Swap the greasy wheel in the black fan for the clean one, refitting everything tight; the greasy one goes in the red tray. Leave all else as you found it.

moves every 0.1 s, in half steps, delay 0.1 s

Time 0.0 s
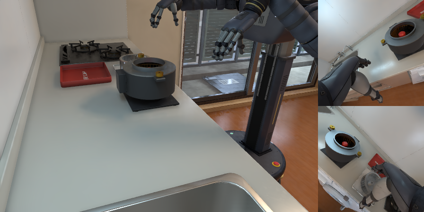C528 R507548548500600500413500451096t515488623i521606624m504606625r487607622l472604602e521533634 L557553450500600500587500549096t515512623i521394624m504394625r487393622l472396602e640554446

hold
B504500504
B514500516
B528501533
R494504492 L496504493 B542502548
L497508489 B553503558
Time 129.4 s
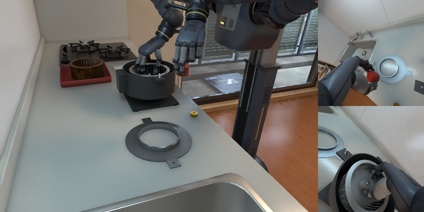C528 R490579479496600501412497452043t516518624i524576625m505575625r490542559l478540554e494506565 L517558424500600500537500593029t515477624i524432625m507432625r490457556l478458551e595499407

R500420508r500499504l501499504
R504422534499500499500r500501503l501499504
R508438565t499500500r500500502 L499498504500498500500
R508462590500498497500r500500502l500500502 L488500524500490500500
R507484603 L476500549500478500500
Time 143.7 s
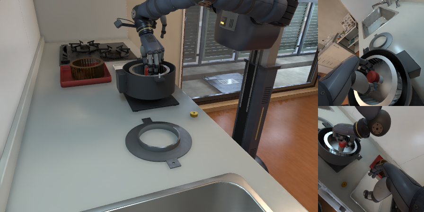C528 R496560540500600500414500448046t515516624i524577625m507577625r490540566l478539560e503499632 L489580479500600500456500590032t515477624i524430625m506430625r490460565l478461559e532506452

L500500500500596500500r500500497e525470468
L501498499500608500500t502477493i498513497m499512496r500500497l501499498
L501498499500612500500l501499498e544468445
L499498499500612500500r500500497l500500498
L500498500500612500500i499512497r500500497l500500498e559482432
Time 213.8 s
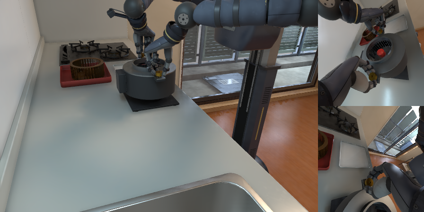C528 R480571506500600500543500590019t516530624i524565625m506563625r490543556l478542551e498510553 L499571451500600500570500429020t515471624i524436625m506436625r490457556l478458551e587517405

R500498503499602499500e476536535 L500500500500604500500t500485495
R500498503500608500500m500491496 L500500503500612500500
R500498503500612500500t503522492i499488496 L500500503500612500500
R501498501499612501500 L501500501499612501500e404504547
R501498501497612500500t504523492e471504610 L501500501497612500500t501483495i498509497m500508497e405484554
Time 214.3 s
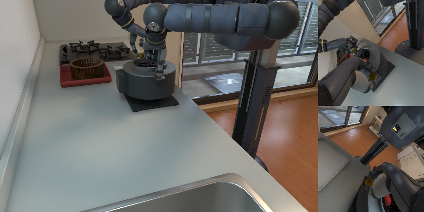C528 R480571506500600501596500527019t515530624i524565625m506563625r490543556l478542551e493515563 L499571451500600501493501400020t515471624i524436625m506436625r490457556l478458551e570521410

R501498501497612500500 L501500501496614499500t501482494
R501498501497612500500 L501500501497614500500t501481494i498510497e424484557
R501498501497612500500 L501500501497612500500t501480494e439460556
R504498501497612500500t503521493 L501498501497612500500e451436555
R504498501497596500500 L503498500496596499500m500507497e469448542
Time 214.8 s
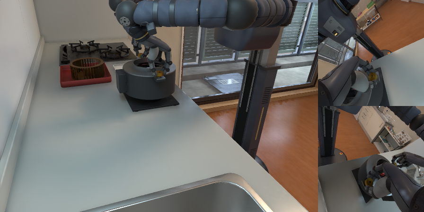C528 R479572506500600501573501432018t516530624i525564625m506563625r490543556l478542551e488513592 L499571451499600502411500454019t516471624i523436625m506437625r490457556l478458551e550517424

R503498500497574500500 L503498500496574499500
R503498500497544500500 L501498499497546500500t500482494i499509497m500506498
R504498498497518500500
R503498500500504500500 L501498499497506500500t499483495m500505498
Lt499485495i499508497
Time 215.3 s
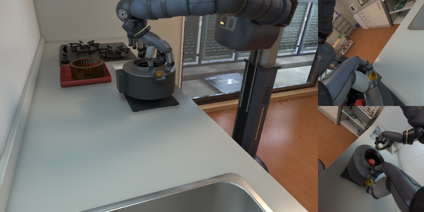C528 R480572507500600500525500403018t515530624i525564625m506563625r490543556l478542551e491504604 L499571451500600501400500509019t516471624i524436625m506438625r490457556l478458551e545510430

Lt499490497i499506498m500502499
Lm500503498
Lt500487496i499507498m500504498
Rt505520493i497490497m500492497 L501498499499500501500t500485496i499508498m500505498
L504498498
L504496498t501484496i499509498m500506498
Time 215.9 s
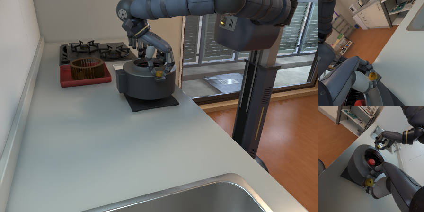C528 R480571507500600500525500403018t515530624i524564625m506563625r490543556l478542551e491504603 L499571451500600500400500510020t515471624i524436625m506437625r490457556l478458551e545510430

Rt504521493i498488497m500491497 Lt501483495
Lt502480494i499510497m500507498
Lm500508497
Rt502514496i499492498m500494498 L503498500500498500500t501487496i499506498m500505498
R503498500500496500500t500503499i500498499m500499499 L501498499500494500500t500497499i499501499m500501499
R503498500500488500500t500499500i500501500m500501500 L501498499500488500500t500501500i500499500m500499500
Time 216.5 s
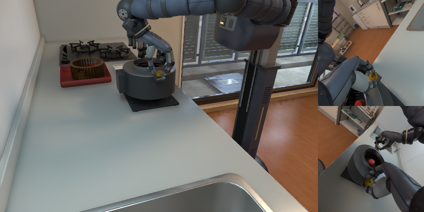C528 R480571507500600500525500403019t516530624i524565625m505563625r490543556l478542551e491504603 L499571451500600500400500509019t515471624i524437625m506437625r490457556l478458551e546510430

R503498500500472500500t500498500i500503500m500502500 L503498500500472500500t500502500i500497500m500497500e504498496
R503500500500450500500t500497500i500504500m500504500 L503498500500452500500t500503500i500496500m500496500
R501500499501422501500t500495500i500505500m500506500r500500501l500500501 L501498499500424500500t501504500i500494500m500494500r500501501l500500501
R500500497501400501500i500502500m501505500r500497503l501498503 L500502497500400500500t501504500r500502504l500502504e534506466
R500500497500392500500i500501500r500498506l501498505 L500502497500390500500t501502500r500501503l500501503
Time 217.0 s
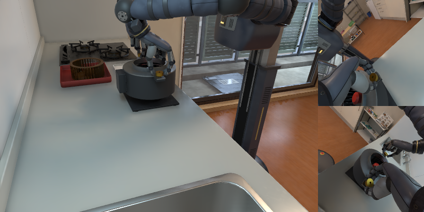C528 R480571507500600500559500419028t516525624i524570625m505568625r490543556l478542551e489511597 L500571451500600500404500473029t514476624i524432625m506432625r490457556l478458551e548511428

R501500499501390499500r500500504l500499503 L501500499501390501500r500502506l501502505
R501500499500388500500r500500503l500500502 L503498500501390501500t500499500r500501504l500500503e576500443
R501498499501388501500r500500502l500500502 L503498500501390501500r500500504l500500503
R501498501501390501500t499500500 L501498501500390500500r500500502l500500502e591490451
R501500501501390501500r500500502l500500502 L501500501499388501500r500500502
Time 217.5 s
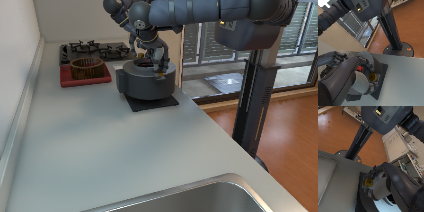C528 R480571506500600499600500506033t516523624i524571625m506571625r490541562l478540556e491517570 L499571451500600500471500404033t515478624i524429625m507430625r490459563l478460557e564511414

R499500501501390501500r500500502l500500502e533470427 L501498501500388503500r500500502l501500501e594482465
R499498501503392503500r500500502e532452442 L500498503500394503500r500500502l501500501
R499496501502402504500 L500498503500404503500
R499500501501412501500r500499501l501499501 L502498504500414503500l500501501e547462497
R497502503500422500500e501488501 L500498503501422501500e529446508
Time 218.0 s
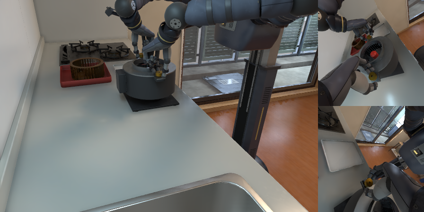C528 R480571506500600500551500586033t515523624i524571625m506571625r490541565l478540559e498510554 L500571450501600499563499423033t515477624i524429625m507430625r490459566l479460559e585506407

R499500501500432500500e495496511 L500500503500430500500
R499500501500438500500e492500517 L500500503500436500500e506468508
R500500500500438500500e489502520 L500498503500438500500e503500500
R501500499500436500500 L500500500500434500500e498520493
R501498499500430500500e499462521 L499500499500428500500e486528495
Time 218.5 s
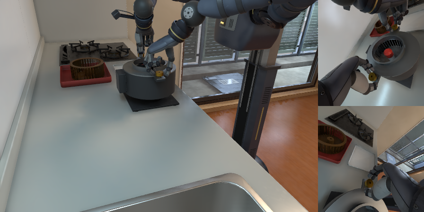C528 R480571507500600500489500599033t515523624i524571625m506571625r490540566l479539560e497509557 L500571451500600500597500475033t515477624i524429625m507430625r490459566l478461560e590497408

R500498500499426501500e508434521 L499498499500424500500e473534497
R499500501500414500500 L499498501500412500500e451520506
R500500503500400500500 L499500501499398501500
R500500503500392500500 L496500502499390501500
R499500501500392500500 L497500503500388500500e401476552
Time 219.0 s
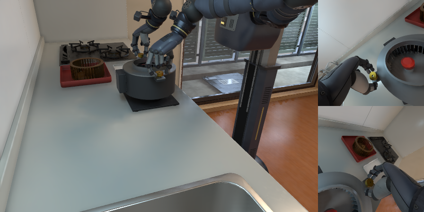C528 R480571506500600500424500565033t515523624i524571625m506571625r490540566l479539560e496497566 L500571450500600500587500549033t515477624i524429625m507430625r490459566l478461560e580502410

R499500501500392500500 L499500501499388499500
R501500501500390500500 L500500500499390499500e411482562
R501500501500390500500 L501500501500390497500e424488560
R500500500499392499500 L501500501500390497500
R500500500499400499500 L500500503501398499500e448494550
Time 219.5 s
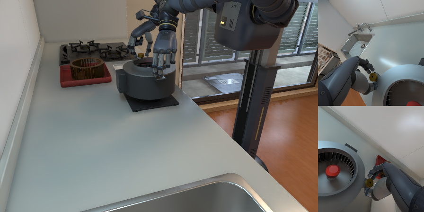C528 R480571506500600500405500470033t515523624i524571625m506571625r490540566l479539560e493494589 L500571451500600500505500600033t515477624i524429625m507430625r490459566l478461560e557498424

R500500500500410500500 L500502500500408500500e460486545
R500500500500418500500 L500498497500418500500e471482539
R497500500500430497500 L501500499500430500500e478492529
R497498500499448499500 L500498500500448500500e485482527
L500500500500474500500
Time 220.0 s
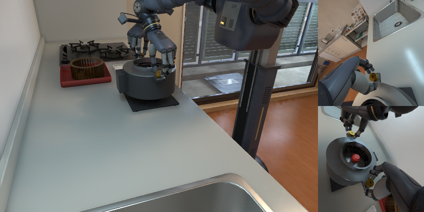C528 R480571507500600501456501410033t515523624i524571625m506571625r490540566l479539560e493498605 L500571451500600500431500572033t515477624i524429625m507430625r490459566l478461560e547496434

R500500500500492500500
L501500499500500500500
L501500499
hold
hold
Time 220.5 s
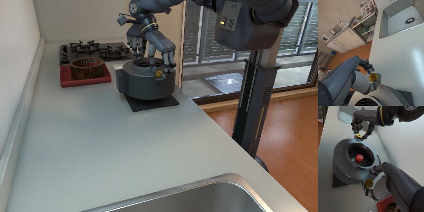C528 R480571506500600500467500406033t515523624i524571625m506571625r490540566l479539560e493500606 L500571451500600500423500563033t515477624i524429625m507430625r490459566l478461560e546494436

hold
L499500501
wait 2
Rt500502500i500497500m500497500 Lt500497500i500502500m500502500
R500500500500502500500t500505500i500495500m500495500 L500500500500502500500t500495500i500504500m500505500
R500500500500504500500i500495500m500495500 L501500501500504500500t500495500i500504500
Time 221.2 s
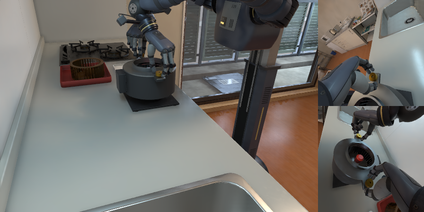C528 R480571507500600500467500406032t515523624i524570625m506570625r490540566l479539560e492500606 L499571451500600500423500563032t515477624i524430625m507430625r490459566l478461560e546494437

R500500500500508500500t500504500i500495500m500495500 L501500501500508500500t500495500i500504500m500505500
R500500500500520500500t500504500 L500500500500520500500t500501500i500504500
R501500501500536500500t501506499i499498499m500497499l500500499e501492490 L500500500500536500500t500494498i499502499m500502499r500500499
R503500500500558500500t502515496i499494498m500494497r500500497l500500498e491518486 L501500499500558500500t501485495i499505498m499505497r500500497l501499498e517480494
R501500499500576500500t503522492i498489496m499489495l501500497e486532474 L500500500500576500500t502476492i498509497m499509496
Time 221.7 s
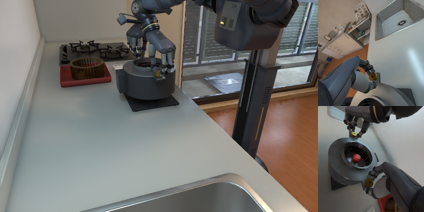C528 R480571507500600500453500412022t514528625i524565626m506565626r490540566l479539560e493498605 L499571451500600500433500575022t515473624i524435625m506436625r490459566l478461560e547493436

R500500500500592500500r500500497 L500498500500590500500r500500497l501500497
R499498499501604501500t503522492i498488496m500487495r500500497l501501497 L501498499500602500500i499510497m500509497r500500497l501500498
R500498497501610501500t502521493i498487496r500500497 L500500497501610501500i499511497r500500497l500500498e559502443
R499498499500612500500m500489496r500500497l500500498 L500500497500610500500r500500497l500500498
R499498499500612500500r500500497l500500498 L499500499500610500500r500500497l500500498e583534424
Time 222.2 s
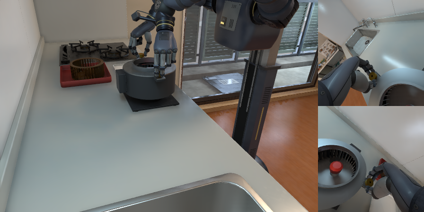C528 R480571507500600500403500477018t515530624i524564625m506563625r490540561l479540555e491501590 L500571451500600500512500599019t515470624i524435625m506437624r490459561l479460556e557489428

R500498500501612501500t503521493i498490497m500490496l500500498e517502400 L499500499500610500500
R500498500501612501500t503519494m500491497r500501498l500501498 L499500501501612501500r500499497l500499498e598548431
R500500500500612500500t502516495i498492498m500493497e523504417 L499500501501612501500e599556439
R500500500499606499500r499501499l500501499e526496428 L499500501500604500500
R500498500500592500500t502514496i498492498r499501499l500501499e515518449 L499500501500592500500r499499499l500499498
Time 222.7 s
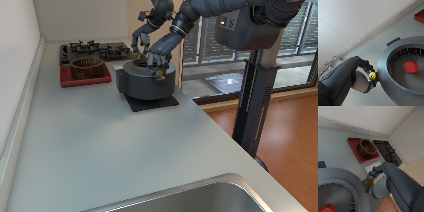C528 R480572506500600500429500571019t514530624i525563625m506564625r491541558l479540552e495502566 L500571451501600500591499542019t515470624i524435625m506437624r490459557l479460553e581500410

R499498501500582500500e500552467 L500500503500584500500
R499500501499578499500 L500500503500578500500
R499500501499574499500t502510498i498494498m500494498r500501499l500501499e509516476 L499498504501574501500e512528490
R501498501500572500500t503509498m500495498e512496476 L499498504501572501500e501550490
R501498501500574500500t503509498i499495498r500502499e509498481 L500498503501576501500e491558492
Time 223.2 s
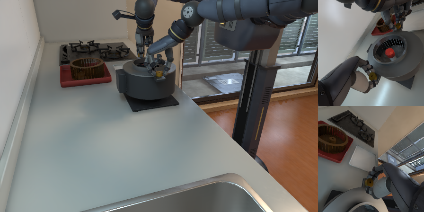C528 R480571506500600500505500600019t514529624i524564625m506564625r490542556l478542551e498509555 L499571451501600500592500462019t515470624i524436625m506437624r490458556l478459551e591509405

R499500501499578499500 L500500503500580500500e476562496
R499500501499582499500t501510497i499493498 L500500503500584500500e462560503
R501498501500592500500t501512497m500494498 L500500503500594500500
R501498501500602500500i498493498e479530540 L502500504500606500500
R500500503500608500500i498492498 L502500504500612500500
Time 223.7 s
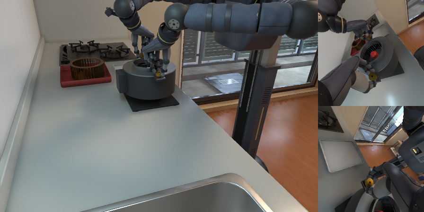C528 R480572506500600500567500574019t515529624i525564625m506564625r490543556l478542551e497512555 L499571451500600500548500412019t515470624i524436625m506437624r490458556l478459551e583520405

R500500503500612500500 L502500504500614500500
R501498501500612500500e467512596 L502500504500614500500t500479493r500499499e404498552
R501498501500612500500 L502500504497612500500
R501500501499610501500 L503498503497612500500e417486556
R501498501499612501500 L503500503499612499500e430468557
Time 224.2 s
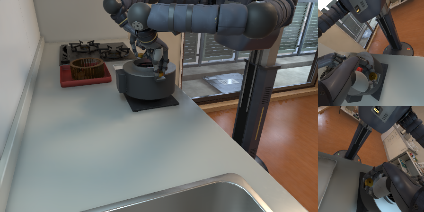C528 R480572506500600500598500482019t515529624i524564625m506563625r490543556l478542551e489516576 L499571451499600501450500413019t515470624i524436625m506437624r490457556l478459551e560522416

R501498501500612500500 L503500503497612500500e438444557
R501500501499610499500 L501498501497610500500e455442551
R500498500497592500500 L503498500497594500500e469452539
R501498499497568500500 L503498500497570500500e484462526
R501498499500538500500 L501498499497540500500
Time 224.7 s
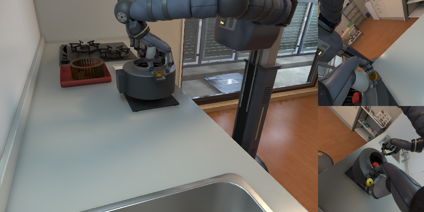C528 R480572507500600500541500409019t514529624i524563625m506564625r490543556l478542551e489509601 L499571451500600502400500491018t515470624i524436625m506438624r490457556l478459551e546511429

R501498499500514500500t502508498i498496499m501497499
Rt503507498
Rt503508498
Ri499496499l500500501
hold
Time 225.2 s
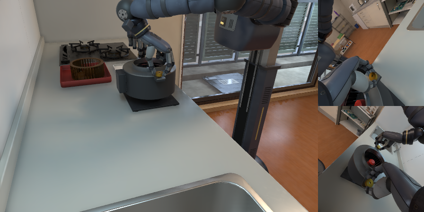C528 R480572506500600500525500403020t514528624i523564625m507563625r490543556l478542551e491505603 L499571451500600501400500509018t515470624i524436625m506438624r490457556l478459551e545509431

Rt502510497i499495498 L503498500
Rl501500500 L504498498
hold
R501498501t502513497i499493498m499495498
Rt503516495i499491497m499493497
Rt503517495
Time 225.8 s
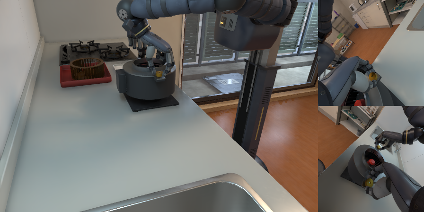C528 R480572507500600500525500403020t515529624i524564625m506563625r490543556l478542551e491505603 L499571451500600500400500509018t514470624i524436625m506438624r490457556l478459551e545508431

R503498500500498500500t501509498i499495499m500496499 Lt501488496i499505498m500504498
R503498500500496500500t500501500i499500500m501500500 L504498498500496500500t500499500i500501500m500501500
R503498500500486500500t500498500i500502500m501502500 L503498497500484500500t500501500i500499500m500499500
R501498499500470500500t500497500i500503500m500503500 L501498499500468500500t500502500i500497500m500497500
R500500500500446500500t500496500i500504500m500503500 L501500499500446500500t500502500i500496500m500496500e511502488
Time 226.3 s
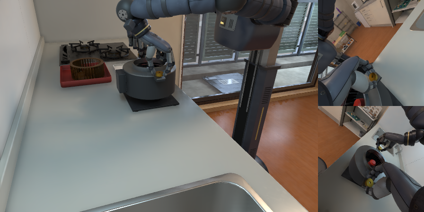C528 R480571507500600500533500406023t515527624i524565625m506566626r490543556l478542551e490506603 L499571451500600500400500501022t514473624i524435625m506436625r490457556l478459551e546509430

R500502500501418501500t500496500i500504500m500505500r500499502l500499501 L501500499500418500500t501503500i500495500m500495500r500501502l500501501
R501502499500398500500i500503500r500498504l500498503 L500500497500400500500t502503500m500495501r500501504l500501504
R501500496500392500500i500502500r500496505l501498506 L500500497500392500500r500503504l501502506e552506453
R501498499500390500500r500499506l500499504 L501500499500392500500r500501505
R503498500501390501500r500500504 L503498500500392500500l500500502e572496447
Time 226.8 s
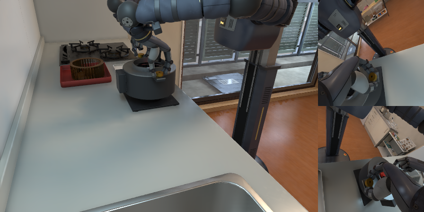C528 R480572506500600500591500459033t515523624i524570625m506571625r490540561l478540556e488516587 L499571451500600500431500428032t515477624i524430625m506430625r490460560l478460555e553511423

R501500501501392501500r500501503l500500502 L501498501501390501500r500500502l500500502
R500500500501392501500r500500502 L501498501500390503500r500500502e592490449
R500500500501390501500r500500502e531486411 L503498500500392503500r500500502l501500502
R500498500501390501500l501500501e533466427 L501498501501392501500r500500502
R500498500503396503500e532454448 L501498501501396501500r500500502l501500501
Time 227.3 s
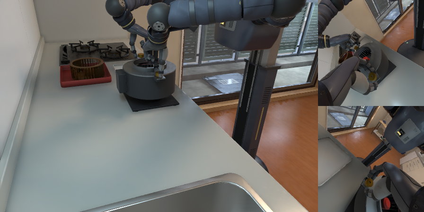C528 R480572506501600499578500563033t515523624i524571625m506571625r490541565l478540558e495515557 L500571450501600500532499405033t515477624i524430625m506430626r490460564l479461559e579508408

R499498501503408503500 L500498503500406503500
R500500503501416501500l500499501 L500498503500416503500r500500501e545458499
R499500501500426500500e502486504 L499498504500426500500
R499500501500436500500 L499498504500436500500
R499500501500442500500e492500514 L500500503500442500500e506458514
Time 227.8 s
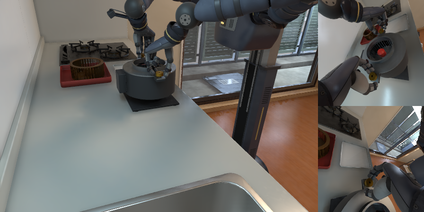C528 R480572506500600500521500598033t515523624i524571625m506571625r490541566l479539559e498509554 L500571451500600500585500447033t515477624i524430625m506430626r490460566l479461559e588499408

R500498500500442500500e489506520 L501500501500442500500e502480507
R500500500500440500500e488504524 L501500499501438499500e499504499
R500500500500438500500 L499500499500436500500e493522493
R500500500500436500500e501456520 L499500499499434501500e484532493
R500500500499424501500e509430522 L497498500499422501500e466538495
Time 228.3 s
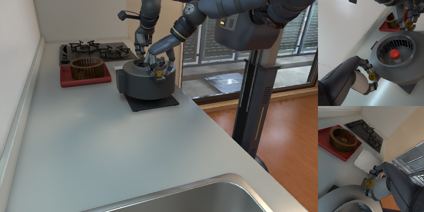C528 R480572506500600500465500594033t515523624i524571625m506571625r490541566l478539559e496508559 L500571451501600500600499499033t515477624i524430625m506430626r490460566l479461559e589496409

R500498500500408500500 L499498499500404500500e439526509
R500500503500396500500 L499500501500394500500
R499500504500394500500e482482577 L497500503500392500500e405480545
R499500504499392499500 L497500503500390500500
R500500500499392499500 L499500501499390499500e407488558
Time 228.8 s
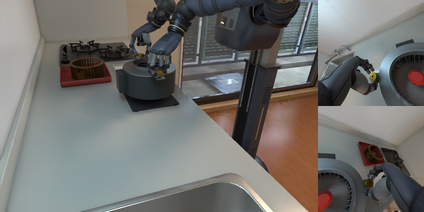C528 R480572507500600500405500532033t515523624i524571625m506571625r490541566l478539559e495496571 L499571450499600501563500578033t515477624i524430625m506430626r490460566l479461559e573500413

R501500499500392500500 L501500501500390497500e416484563
R501500499500392500500 L501500501500390497500
R501498501500396500500 L501500501499394499500e441504548
R499500501500402500500 L500502503500400497500e452500545
R499502501499412499500 L500500500500410500500e463488542
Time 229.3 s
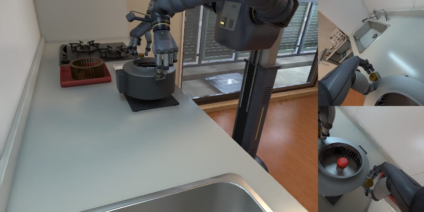C528 R480571507500600501421500439033t515523624i524571625m506571625r490541566l478539559e492497596 L500571451500600500470500595033t515478624i524430625m506430626r490460566l479461559e553498427

R497502500499426499500 L501498499500426500500e474482536
R499500499499446499500 L501498499500448500500
R499498499500474500500 L500500500500474500500
L500500500500492500500
R500500500500500500500
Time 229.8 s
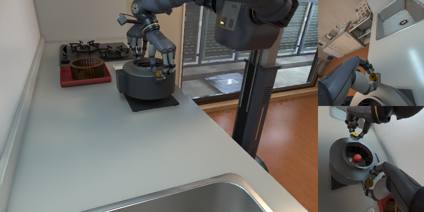C528 R480571506500600500459500409033t515523624i524571625m506571625r490541566l478539559e492500606 L500571451500600500428500570033t515478624i524430625m506430626r490460566l479461559e546496435

hold
Rt500505500i500495500m500495500 L500500500t500495500i500503501m500505500
hold
R500500500500502500500i500495500m500495500 L500500500500504500500t500495500i500504500m500506500
R500500500500506500500t500504500i500496500m500496500 L501500499500506500500t500499500i500501500m500501500
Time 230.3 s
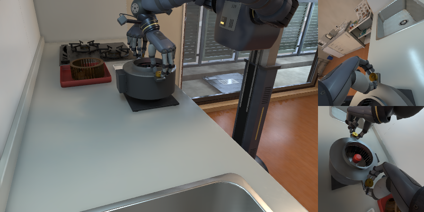C528 R480572507500600500458500409024t515527624i524566625m506566626r490541566l478539559e492500606 L499571451500600500429500571025t515474624i524433626m506435626r490460566l479461559e546496434

R501498499500512500500t500501500i500499500m500499500 L501500499500512500500t500493498i499504499m500503498r500500499
R501500499500524500500t501507498i499497499m500496498l500500499 L500500500500522500500t501485496i499507498m500506497r500500497l500500498
R501500501500542500500t502516495i498493497m500492496r500500497l501500498e498498484 L500500500500542500500t502477493i499511497m500510496l500500497e513484495
R501500501500570500500t503523492i498489496m499489495l501501497e493506469 L501500499500570500500t502478493r500500497
R501498499500590500500t503521493r500500497 L501498499500590500500t502478493i499511497m500510497r500500497l501499498
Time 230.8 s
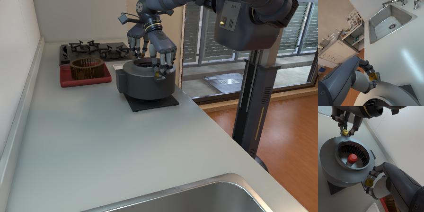C528 R480572507500600500437500422020t515530624i524565625m506564625r490541564l479539558e492499604 L499571451500600500448500586019t516471624i524436625m506438624r490460563l479461557e548495434

R500498497500600500500i498487497m499489496r500500497l501500497 L501500499500600500500r500500497l501499498
R500498497500604500500l500500498 L500500497500602500500m500510496r500500497l501499498e555484459
R499498499500606500500t503521493i498489497r500500497l500500498 L501500499500604500500r500499497l500500498
R499498499500606500500m501491496r500500497l500500498 L500500500500604500500e576522434
R500498500503606500500t502520494m501492497l500501498e516502405 L500500500501604499500t501480493i498509497m499508496r500499498l500500498
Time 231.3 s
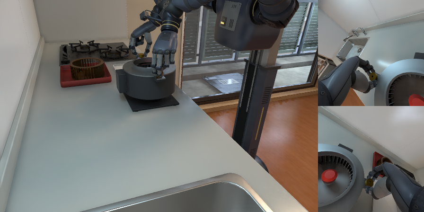C528 R480572507500600499400500503018t515530624i524563625m505563625r490541560l479540554e492499585 L500571451500600500538500593019t516471624i524436625m506438625r490459559l479460554e560491424

R500500500503604500500t502518494i498491497m500493497r500501498l500501498e520500412 L500500500503604500500t500482494i498509497r500499498
R500498500500604500500t503517495 L501500501500604500500m500507497l500499498e596548439
R500498500500602500500t503516495i498492497m500493497r499501498l500501499e518516432 L501500501499600501500t500481494m500508497r499499499
R500498500501596499500m500494497l500501499 L500500500500594500500t500479493i499511497m500510496r499499499l500499499
R500498500500588500500r500501499e503548462 L501500501501586499500
